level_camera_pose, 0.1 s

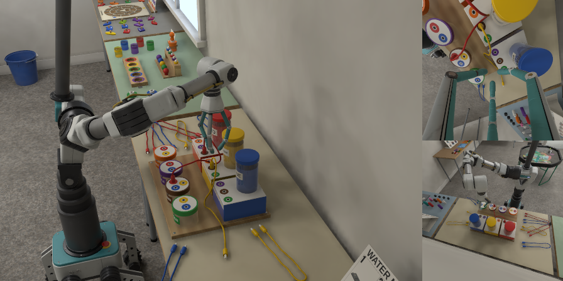R -21 952 1440, 0 99 -16, 73 -11 -67, 28, tips 0 -21 200, 17 10 199, -18 10 199. Base. Camera 1224, -2 54 84, 100 3 0
R495738610500599484573489433028t500500500i500500500m500500500 B500500500

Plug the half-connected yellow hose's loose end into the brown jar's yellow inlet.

R495747598499597477540480411029
